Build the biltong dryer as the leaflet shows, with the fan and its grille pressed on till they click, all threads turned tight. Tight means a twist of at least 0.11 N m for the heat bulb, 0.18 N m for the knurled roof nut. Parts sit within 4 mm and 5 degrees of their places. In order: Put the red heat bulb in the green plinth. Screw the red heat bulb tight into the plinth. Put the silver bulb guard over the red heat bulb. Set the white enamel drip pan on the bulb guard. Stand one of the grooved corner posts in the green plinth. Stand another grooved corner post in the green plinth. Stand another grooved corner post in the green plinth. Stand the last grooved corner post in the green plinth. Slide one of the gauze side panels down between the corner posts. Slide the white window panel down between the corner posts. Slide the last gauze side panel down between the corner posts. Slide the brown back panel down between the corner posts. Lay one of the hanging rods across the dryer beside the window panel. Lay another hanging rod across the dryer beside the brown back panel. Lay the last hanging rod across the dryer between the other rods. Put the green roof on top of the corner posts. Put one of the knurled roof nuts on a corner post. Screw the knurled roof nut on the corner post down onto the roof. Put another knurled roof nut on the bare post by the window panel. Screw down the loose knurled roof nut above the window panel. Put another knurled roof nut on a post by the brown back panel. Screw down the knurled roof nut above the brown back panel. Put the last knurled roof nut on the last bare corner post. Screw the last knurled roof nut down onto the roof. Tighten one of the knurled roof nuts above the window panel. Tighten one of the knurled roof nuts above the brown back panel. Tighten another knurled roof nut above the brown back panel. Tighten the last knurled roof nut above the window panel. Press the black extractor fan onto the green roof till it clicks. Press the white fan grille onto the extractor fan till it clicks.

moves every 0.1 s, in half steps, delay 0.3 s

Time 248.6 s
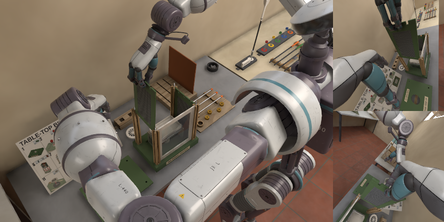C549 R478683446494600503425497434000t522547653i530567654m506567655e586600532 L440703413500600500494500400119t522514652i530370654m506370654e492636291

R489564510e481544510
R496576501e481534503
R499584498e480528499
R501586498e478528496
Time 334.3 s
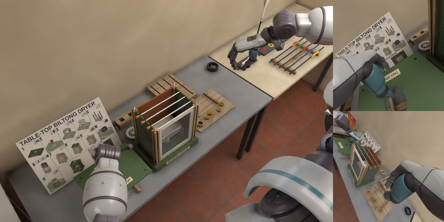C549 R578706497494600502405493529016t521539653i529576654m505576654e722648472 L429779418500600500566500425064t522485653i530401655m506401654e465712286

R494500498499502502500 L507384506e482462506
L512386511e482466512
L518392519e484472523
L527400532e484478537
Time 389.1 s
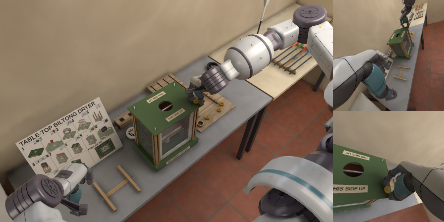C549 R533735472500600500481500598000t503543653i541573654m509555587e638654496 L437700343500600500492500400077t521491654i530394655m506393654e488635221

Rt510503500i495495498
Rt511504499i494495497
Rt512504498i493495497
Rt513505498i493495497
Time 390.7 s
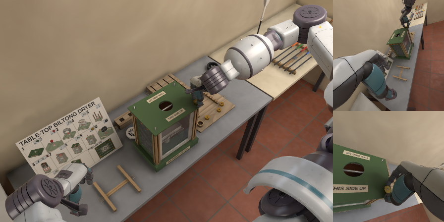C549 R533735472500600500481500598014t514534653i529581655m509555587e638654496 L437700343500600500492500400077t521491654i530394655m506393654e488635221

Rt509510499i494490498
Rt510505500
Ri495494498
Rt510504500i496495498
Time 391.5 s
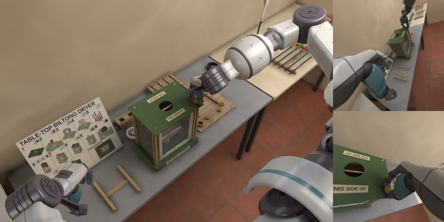C549 R533735472500600500481500598000t505545653i536571655m509555587e638654496 L437700343500600500492500400077t521491654i530394655m506393654e489635221

Rt514507498i494494498
Ri495493498
Rt509509498i497493498
Rt507504499i498498499
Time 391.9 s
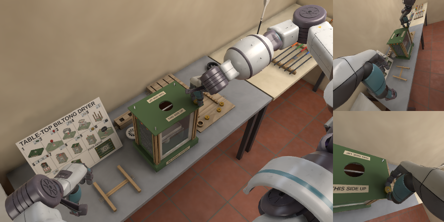C549 R533735472500600500481500598005t511540652i530575654m509555587e638655496 L437700343500600500492500400077t521491654i530394655m506393654e488635221

Rt507498500i499504500
Rt506496500i499506500
hold
hold
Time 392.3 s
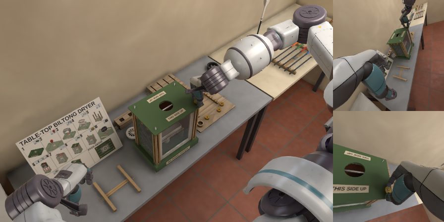C549 R533735472500600501481500598009t514537653i525577654m509555587e638654496 L437700343500600500492500400077t521491654i530394655m506393654e488635221

hold
hold
hold
Rt501500501i499501501m500499504
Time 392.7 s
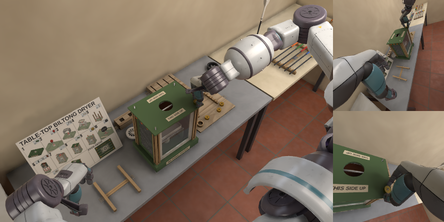C549 R533735472500600500481500598015t520533653i524582654m509555587e638654496 L437700343500600500492500400077t521491654i530394655m506393654e488635221

Rm500498505
R500500500t501498500i499504500
Rt501497500i499506500m500500503
Ri498506500
Rt500498500i499505500
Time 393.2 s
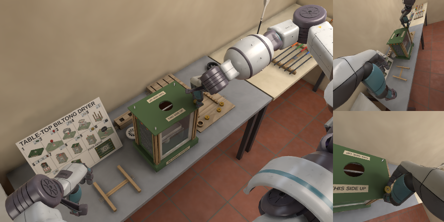C549 R533735472500600500481500598015t521533653i523582655m509554590e638654496 L437700343500600500492500400077t521491654i530394655m506393654e489635221

Ri499503500
R500488500
R500474500i500499500
R498450499i500498500
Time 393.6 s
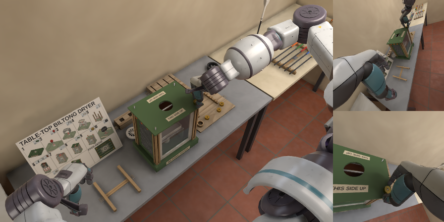C549 R533735472500600500481500598020t522530653i522587655m509554593e638654496 L437700343500600500492500400077t521491654i530394655m506393654e488635221

R500438500e506466500
R503442503e509466498
R506460510i500499500
R515490522
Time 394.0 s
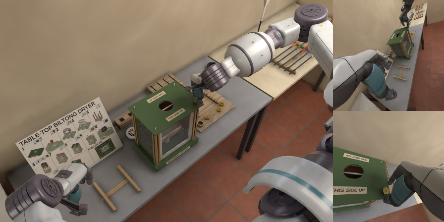C549 R533730472500600500481500598021t521530653i522588655m509554593e638652496 L437700343500600500492500400077t521491654i530394655m506393654e489635221

R523514539
R538536562
R551546582e578518502
R562554595e589518498
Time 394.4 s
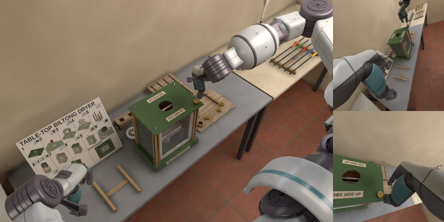C549 R534721474500600501481500598020t521530653i522587655m509554593e642648496 L437700342500600500492500400077t521491654i530394655m506393654e489635221

R565556600e593520493
R564564602e587526490
R562574597499500502500e575530489
R554592584e556536492
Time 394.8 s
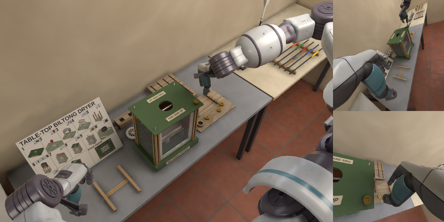C549 R543730489501600500481500598020t521530653i522587655m509554593e656651497 L437700343500600500492500400077t521491654i530394655m506393654e489635221

R545606574e537542493
R531618556e514546495
R520628534e494552498
R508634510e475558500
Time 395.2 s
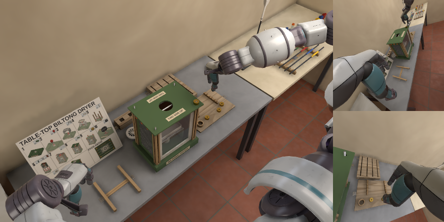C549 R556745508501600499481501598020t521530653i522587655m509554593e671657495 L437700343500600500492500400077t521491654i530394655m506393654e488635221

R495636495e461564500
R488624484e455562499
R487610480e457558497
R490582483e466544497
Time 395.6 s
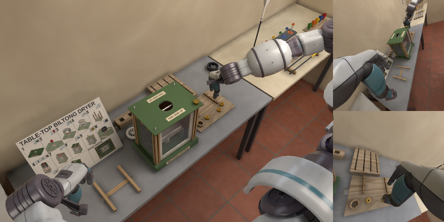C549 R561770517501600499481501598020t521530653i522587655m509554593e671667494 L437700343500600500492500400077t521491654i530394655m506393654e488635221

R493556488
R496528493
hold
R498500499
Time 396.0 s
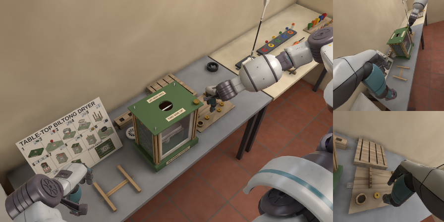C549 R558792514501600499481501598020t521530653i522587655m509554593e663678494 L437700343500600500492500400077t521491654i530394655m506393654e489635221

hold
hold
hold
R498514501
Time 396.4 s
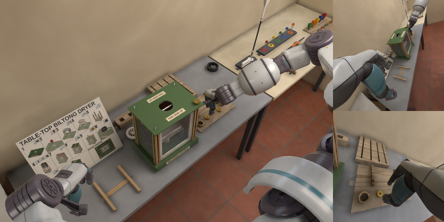C549 R558795513500600500481500598020t521530653i522587655m509554593e661680494 L437700343500600500492500400077t521491654i530394655m506393654e489635221

R496532499
R494554498
R494564498e472532495
R496556499
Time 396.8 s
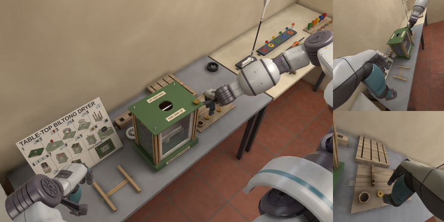C549 R557797513500600500481500598020t521530653i522587655m509554593e661681494 L437700343500600500492500400077t521491654i530394655m506393654e488635221

R498540499
R500518500
hold
hold
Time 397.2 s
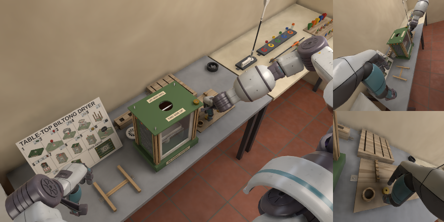C549 R556809513500600500481501598020t521530653i522587655m509554593e656687493 L437700343500600500492500400077t521491654i530394655m506393654e488635221

hold
R500502500
hold
Rt500501500i500498500
Rt500504500i501495500
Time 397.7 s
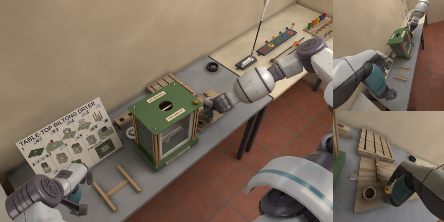C549 R557810513500600500481500598020t521530653i522587655m509554593e656688492 L437700343500600500492500400077t521491654i530394655m506393654e489635221

hold
Rt500504500i501495500
Rt500503500i500495500
Rt500503500i500495500
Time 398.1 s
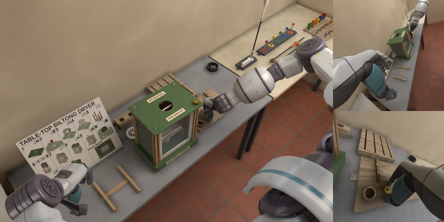C549 R557810513500600500481500598017t522532653i523584655m509554593e656688492 L437700343500600500492500400077t521491654i530394655m506393654e488635221

Rt500503500i501495500
Rt500501500i500498500
Rt500504499i501496499m500500498
Rt501508498i501492497m500499496
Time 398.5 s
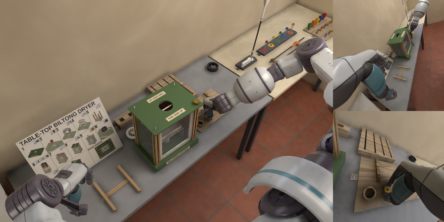C549 R557810513500600500481500598011t522535653i523579655m509554593e656688492 L437700343500600500492500400077t521491654i530394655m506393654e488635221

hold
Rt500509498i501491498m500500496
Rm500500496
Rm500500496
Rt501509498m500500496
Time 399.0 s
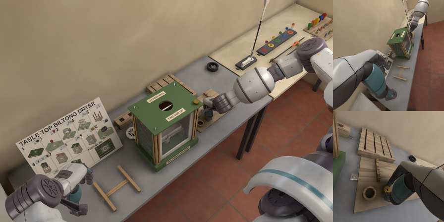C549 R557810513500600500481500598009t522536653i524577654m509554590e656688492 L437700343500600500492500400077t521491654i530394655m506393654e488635221

hold
R500492500m500500496
R500478500
R499456502m500500496
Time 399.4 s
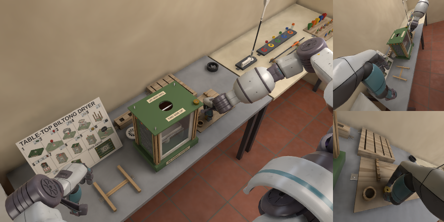C549 R557810513500600500481500598009t521536653i523577655m509554585e656688492 L437700343500600500492500400077t521491654i530394655m506393654e488635221

R503438505e519462507
R506416510m500501498e529448510
R509392515e539438508
R509376513e546436508
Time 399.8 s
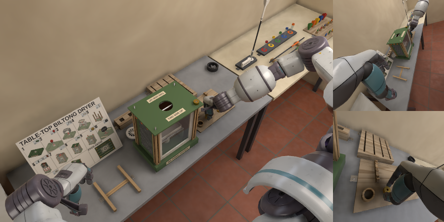C549 R557806513500600500481500598009t522536653i523577655m509554581e657687493 L437700343500600500492500400077t521491654i530394655m506393654e488635221

R509366515e547432504
R509368515e543434501
R507364514e540436498
R499366504e531442500
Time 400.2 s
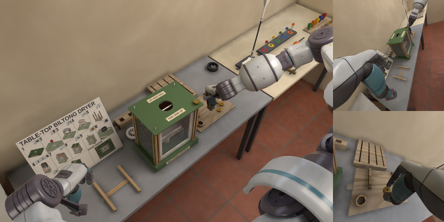C549 R558785515500600500481500598010t522536653i523577655m509555579e665675494 L437700343500600500492500400077t521491654i530394655m506393654e489635221

R488370491499498498500e518446501
R470376472499496498500e497450503
R452384454500494500500e476452504
R437408432500494500500e450462508
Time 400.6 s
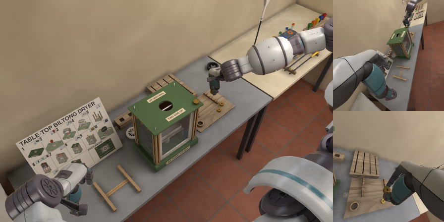C549 R560758517499600500481500598010t522536653i523577655m509555579e673662494 L437700343500600500492500400077t521491654i530394655m506393654e488635221

R424428418501492498500e429470510
R417448408499492498500e412478512
R413464405498492499500e402484510
R412474403500490500500e395486506
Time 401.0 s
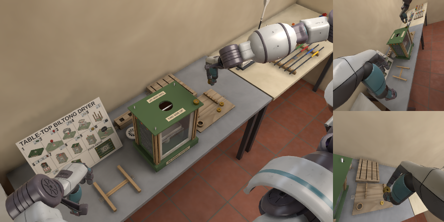C549 R552736509499600500478499598010t522536653i523577655m509555579e670653495 L437700343500600500492500400077t521491654i530394655m506393654e488635221

R412474403500490500500e390486500
R410476400500490500500e386488495
R412478401500492500500e385490489
R412478401500492500500e385490482
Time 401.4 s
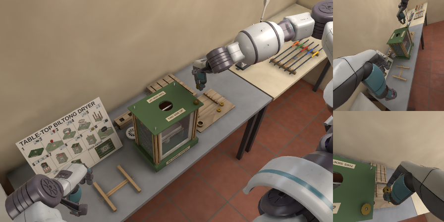C549 R534727489500600500472500596010t522536653i523577655m509555579e651650497 L437700343500600500492500400077t521491654i530394655m506393654e488635221

R412478401498492499500e384490476
R413480399498490499500e383492472
R412480401500490500500e385492466
R414478403499490502500e390490461
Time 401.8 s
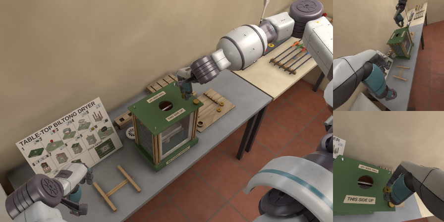C549 R517722469500600501466499594010t522536653i523577655m509555579e628647495 L437700343500600500492500400077t521491654i530394655m506393654e488635221

R418478408499492502500e398490457
R431488422499494502500e413498461
R449502441500494500500e434506468
R468526465e458518479
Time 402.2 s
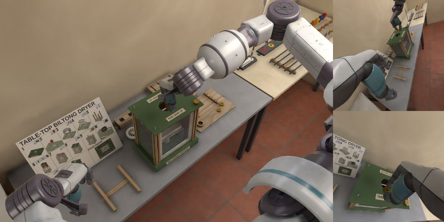C549 R499718449500600500460500592010t522536653i523577655m509555579e604645488 L437700343500600500492500400077t521491654i530394655m506393654e488635221

R486548484e478528490
R497558497e491532496
R502552501
R502532501
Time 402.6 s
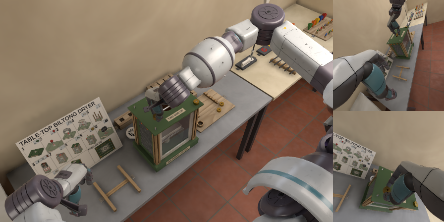C549 R488719436501600500457500590010t522536653i523577655m509555579e590646481 L437700342500600500492500400077t521491654i530394655m506393654e488635221

R501516498
hold
hold
hold
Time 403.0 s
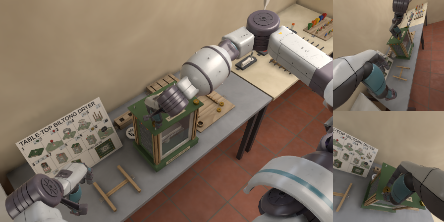C549 R487728435500600500457500590010t522536653i523577655m509555579e588651481 L437700343500600500492500400077t521491654i530394655m506393654e489635221

hold
R500502500
R499504498
R499508498
R499510498
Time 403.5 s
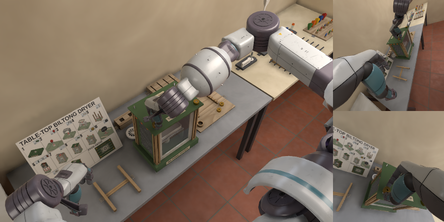C549 R487729435500600500457500590010t522536653i523577655m509555579e588652480 L437700343500600500492500400077t521491654i530394655m506393654e488635221

R500510500
R500510500
R500510500
R500510500
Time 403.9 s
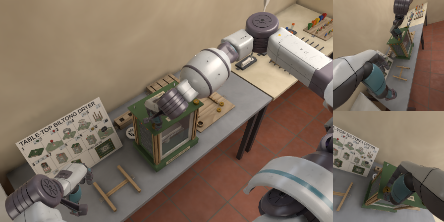C549 R487731435500600500457500590010t522536653i523577655m509555579e588653480 L437700343500600500492500400077t521491654i530394655m506393654e488635221

R500508500
hold
hold
hold
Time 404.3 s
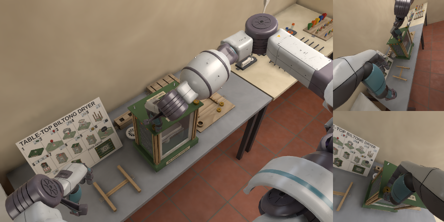C549 R487733435500600500457500590010t522536653i523577655m509555579e588654480 L437700343500600500492500400077t521491654i530394655m506393654e488635221

hold
R500502500
hold
R500504500
hold
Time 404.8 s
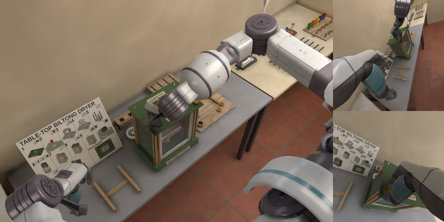C549 R487733435500600500457500590010t522536653i523577655m509555579e588655480 L437700343500600500492500400077t521491654i530394655m506393654e488635221

R500504500
R500502500500504500500
R500504500500528500500
R500504500500556500500
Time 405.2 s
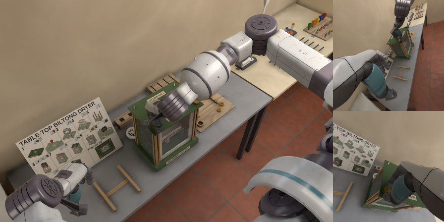C549 R487734435500600500457500590010t522536653i523577655m509555579e588655480 L437700343500600500492500400077t521491654i530394655m506393654e488635221

R498504499500572500500
R498502499502570499500
R498502499502546499500t503509498m500501499
R500502500502520499500
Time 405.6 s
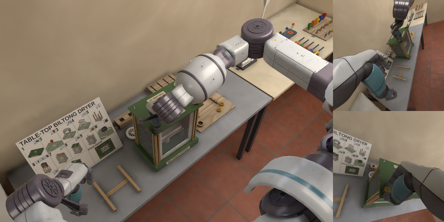C549 R487734435500600499480501598010t521536653i523577655m509555579e584658478 L437700343500600500492500400077t521491654i530394655m506393654e488635221

R500502500
hold
hold
Rt500504499i501496499m500500502e498492499
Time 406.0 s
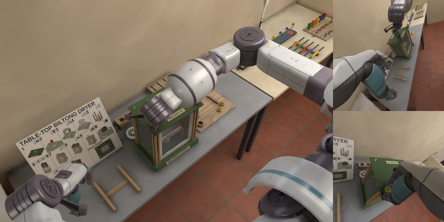C549 R487734435500600500507500600010t521536653i523577655m509556578e577663473 L437700343500600500492500400077t521491654i530394655m506393654e488635221

Rt499496500i500504500m500500503
Rt498495500i502504500m500500503
Rt492498500i507502500m500500503
Rt486503500i513497500m500500503
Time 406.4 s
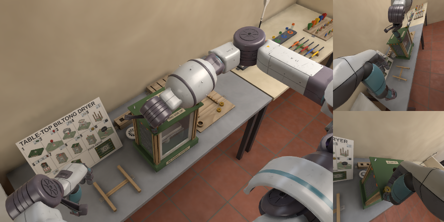C549 R487734435500600500507500600011t521536653i524578655m509556579e577663473 L437700343500600500492500400077t521491654i530394655m506393654e488635221

Rt484508500i515493500
Rt489509500i510491500m500500502
Rt498510500i503491499
Rt505510499i496490498m500500502
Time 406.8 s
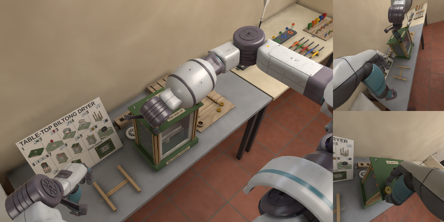C549 R487734435500600500507500600013t511534653i534579655m509556583e577662473 L437700343500600500492500400077t521491654i530394655m506393654e488635221

Rt509510499i494490497
Rt509506500i495494498
Rt509505500
Rt510505499i495495498
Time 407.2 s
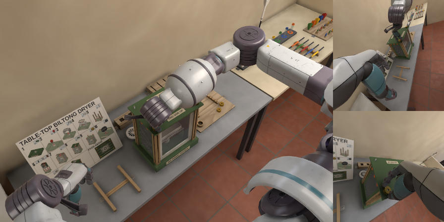C549 R487734435500600500507500600000t505544653i539569655m509556585e577662473 L437700343500600500492500400077t521491654i530394655m506393654e488635221

Rt511505499i494495498
Rt512505498i493495497
Rt512506498i493494497m500500501
Rt512507498i493493497
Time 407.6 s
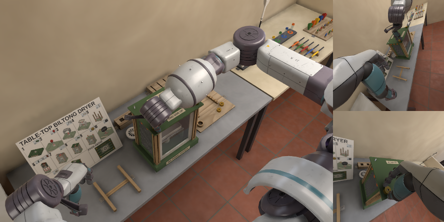C549 R487734435500600500507500600002t508541653i536571655m509556586e577662473 L437700343500600500492500400077t521491654i530394655m506393654e488635221

Rt511509497i494492497
Rt510510497
Rt504499500i498502500
Rt502496500i500505500
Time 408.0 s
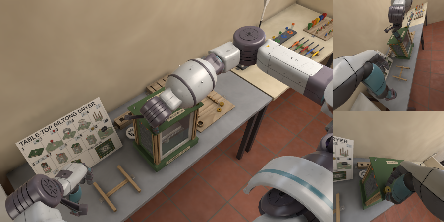C549 R487734435500600500507500600009t517537654i527576655m509556586e577662473 L437700343500600500492500400077t521491654i530394655m506393654e488635221

Rt500496500
Rt495498500i505502500
Rt488502500i511498500
Rt484507500i515494500
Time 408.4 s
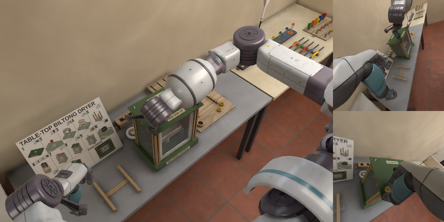C549 R487734435500600500507500600014t522534653i524579655m509556587e577662473 L437700343500600500492500400077t521491654i530394655m506393654e489635221

Rt486509500i513492500
Rt494509499i506492499
Rt502510499i498490498
Rt508510499i494489498
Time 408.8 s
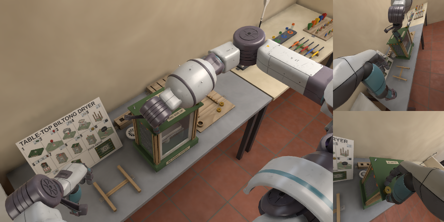C549 R487734435500600500507500600010t508536654i537577655m509556587e577662473 L437700343500600500492500400077t521491654i530394655m506393654e488635221

Rt510506500
Ri495494498
Rt509504500i495495498
Rt510505499i494495497
